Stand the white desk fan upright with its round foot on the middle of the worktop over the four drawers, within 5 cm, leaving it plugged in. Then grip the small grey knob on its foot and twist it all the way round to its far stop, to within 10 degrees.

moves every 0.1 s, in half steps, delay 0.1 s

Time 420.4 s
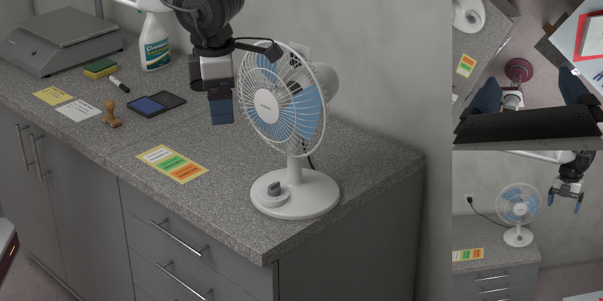C530 R494652551503600504505503400094e351577612

hold
R495502504498494501500
R488504512495486504500
R477510527491472509500
R467518542488454512500
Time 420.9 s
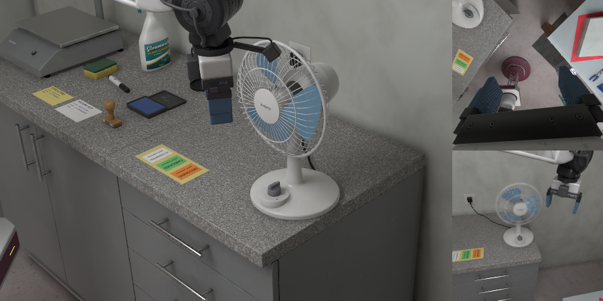C530 R492653553501600501512501401094e350577612

R457524554486442518500
R453530558486438522500
R453538560488438526500
R457542563489436528500
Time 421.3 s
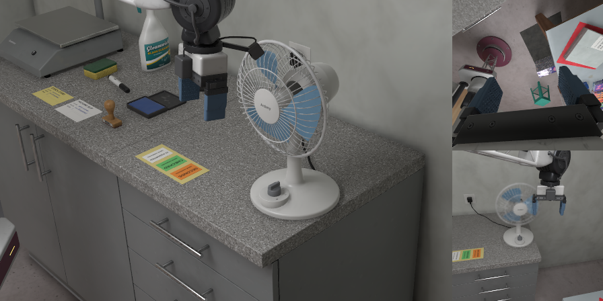C530 R483658564489599490552497415094e345575618

R459546562491436527500
R459546562492438529500
R462548560492438530500
R467550560493440532500
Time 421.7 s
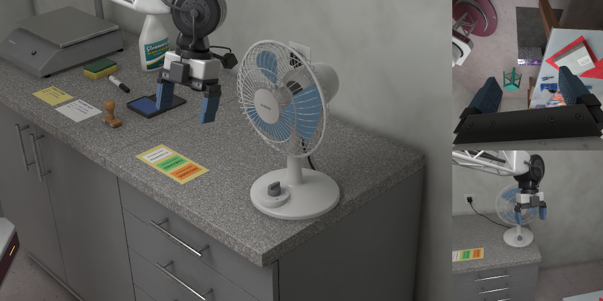C530 R474668577478594475585506447094e340574623

R471548559494440534500
R472550558495440536500
R474552557495442536500
R478552555496442538500
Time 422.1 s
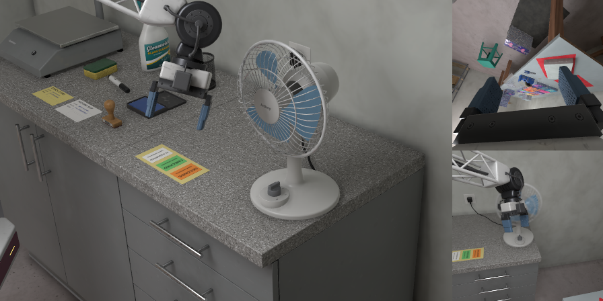C530 R467680591469585457595530492094e340574628

R482550555496442538500
R486550553497444539500
R489550552495446540500
R491552551494446543500
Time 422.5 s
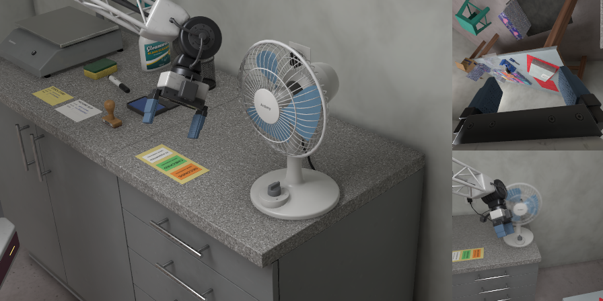C530 R464689601468575443581553524094e343575631

R496548551494446543500
R499548549494446543500
R503546547493448546500
R507548548491450546500
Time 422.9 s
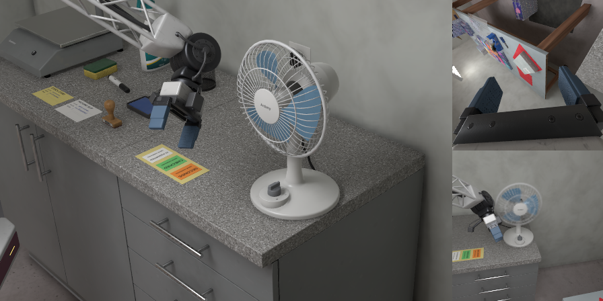C530 R464700612472562427546575547094e349578636

R512546548489450547500
R517544545489452547500
R522542545488454548500
R525542543489454550500
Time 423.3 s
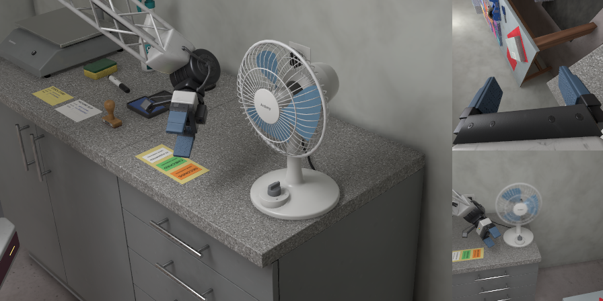C530 R467709621481548414498587549094e359581642

R532540543487454551500
R539538539482456551500
R545536538480458552500
R552534539479460552500
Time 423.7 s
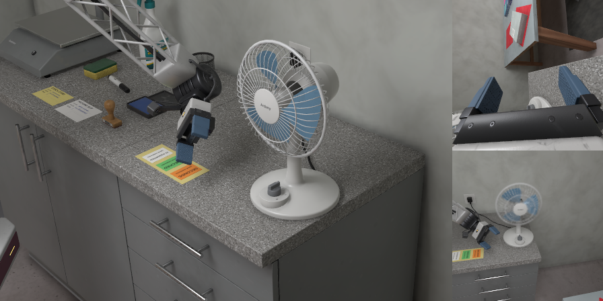C530 R474717630496533406452582531094e370587649

R562530537477462553500
R569528533475464554500
R579524531474466552500
R589520528470468552500
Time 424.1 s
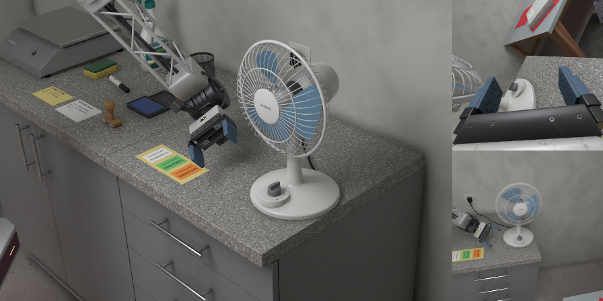C530 R487724638512518402419559501094e383594656

R603512524467470551500
R613506519464472550500
R613500514466478545500
R602496509469484537500
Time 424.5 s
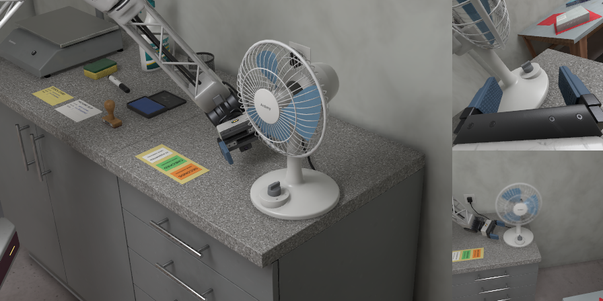C530 R509726643528502404406522473094e398603661

R578494505477490527500
R551494500485494516500
R529494500492496506500
hold
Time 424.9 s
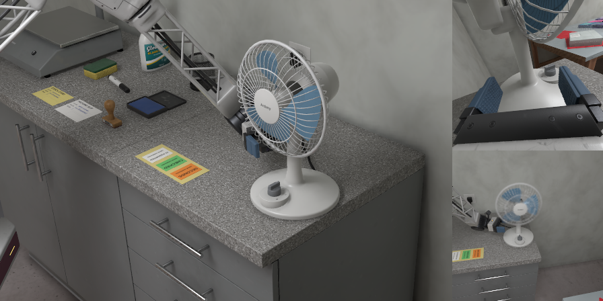C530 R524725644535493406406500465094e407610662

hold
R501500497502500499466
R505500491
R508500480500502500500
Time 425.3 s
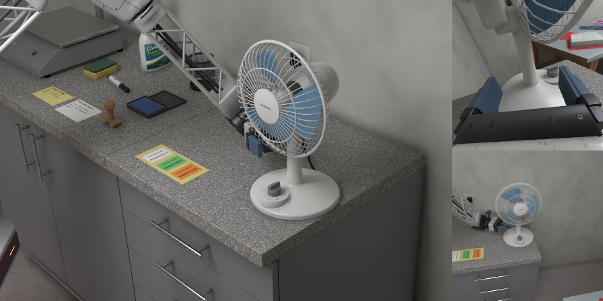C530 R525725643535493407406500465086e408611662

R518502463
R525504450500504500500
R526504443500504500500
R522504445500504500500
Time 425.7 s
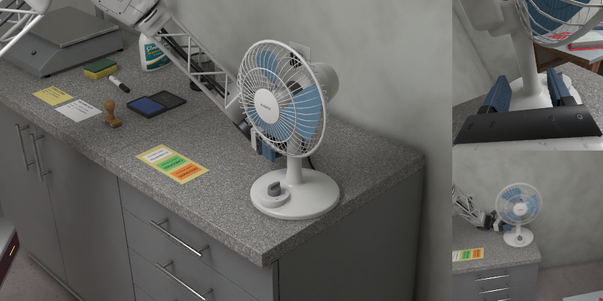C530 R529725636533493406406500467060e410612659

R518502449
R514502460
R508502471
R506502484
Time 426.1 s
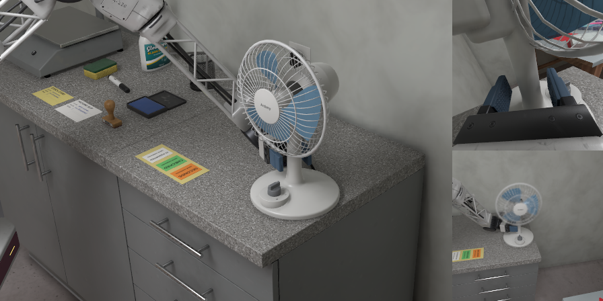C530 R532726626532493405405500468060e413613654

R502502495
hold
R500500500500500500460
R500500500500500500460
R500500500500500500460
hold
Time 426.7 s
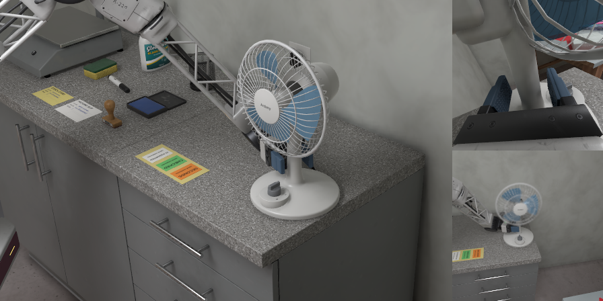C530 R533726624532493405405500468060e414614652

hold
R500500500500500500460
R501500502500500500466
hold
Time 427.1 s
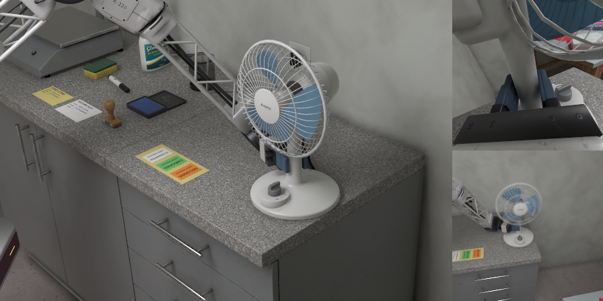C530 R533726624532493405405500468034e414614652

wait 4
R501488502
R501476502
R503464501
R502460499
R500466500
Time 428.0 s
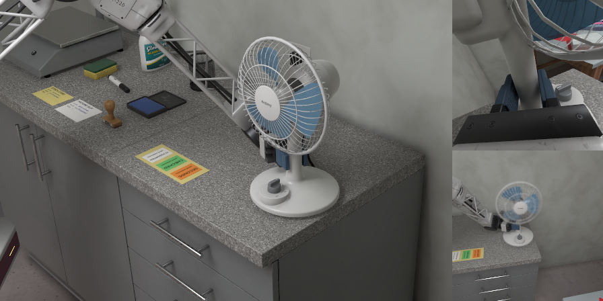C530 R533724624532494405405499468034e412612652

R500478500
hold
R502494499497500499500
hold
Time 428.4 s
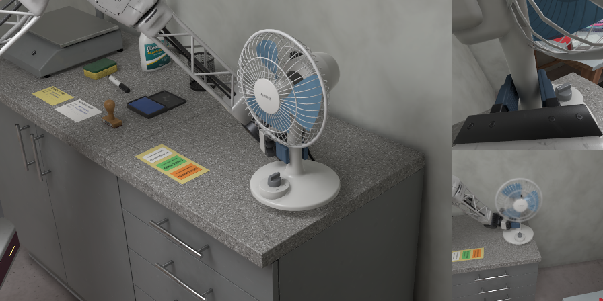C530 R533720624532494405405500468034e410610652

hold
hold
R495492509
R492494520
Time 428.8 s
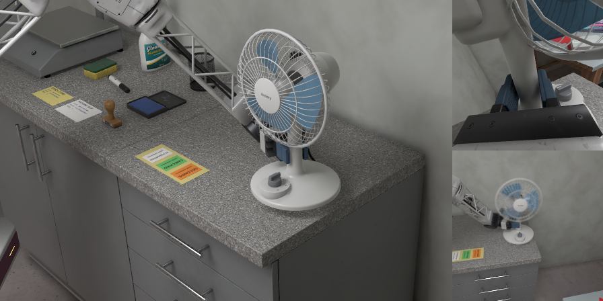C530 R533720624532493405405500468034e410611652

R486494540
R482494555
R477494571
R473496582
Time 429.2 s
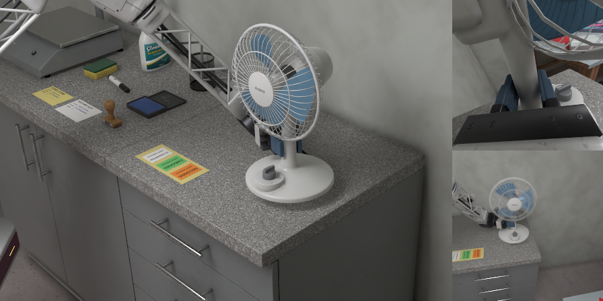C530 R529720634531493405405500468034e409610656

R473494586
R472494585
R472494585
R472496585
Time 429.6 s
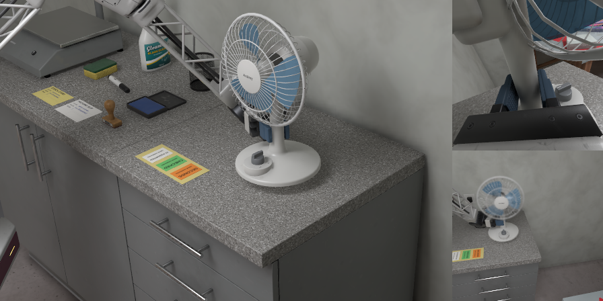C530 R523720652531493405405500468034e406610664

R473496582
R475498577e493498541
R478504566
R482512551
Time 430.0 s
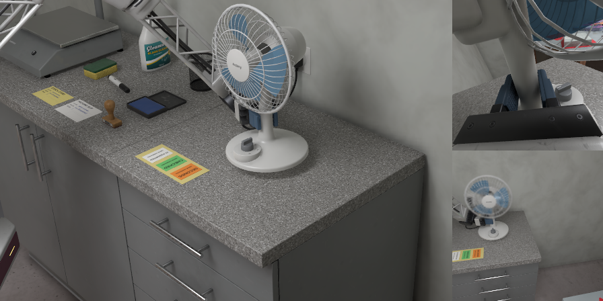C530 R517721670532493405405500468034e403610675

R492514529
R498516510
R500512500
R500512500500500500526
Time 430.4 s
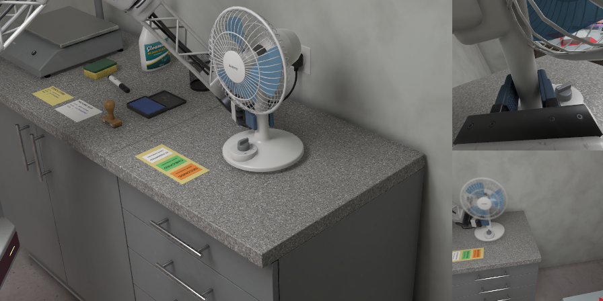C530 R516725674532493405405500468034e404612678

hold
hold
hold
hold
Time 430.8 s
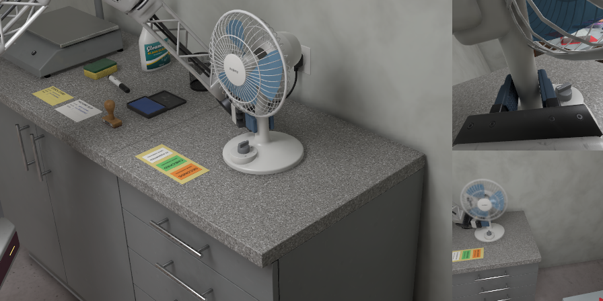C530 R516725674532493405405501468049e405612678

hold
hold
hold
hold
R494500512
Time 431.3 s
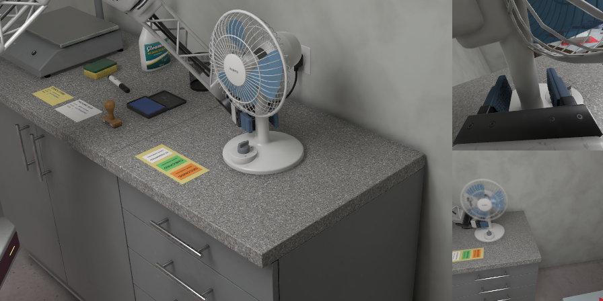C530 R516726674532493405405500468060e405612678

R491500527
R483498553500498500500
R474498570500496500500
R460500577504488500500
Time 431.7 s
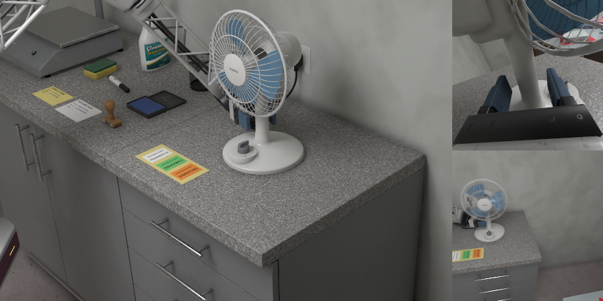C530 R513725682533493406406500467060e403613683

R444506569512480501500
R433512537523468502500
R428516502532458502497
R433516472542456500500
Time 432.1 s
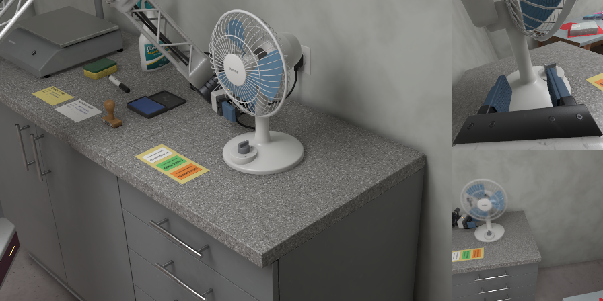C530 R501727693549504413413504451060e388603683

R444516454549460501500e411420430
R454512447555466504500
R461508446560468504500
R469506446563474505500
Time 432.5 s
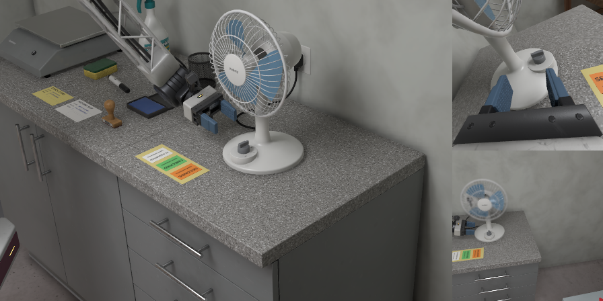C530 R491730685569528433428522435057e374591672

R477504447564478509497
R483502451566484513500
R488500452565486515500
R495500453565490520500
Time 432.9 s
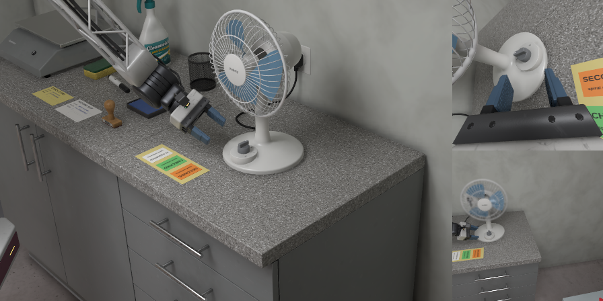C530 R485731673575559469436551442054e354580650

R503498456565492524500
R510498462564494527500
R512498465562494528497
R518500469562494528500
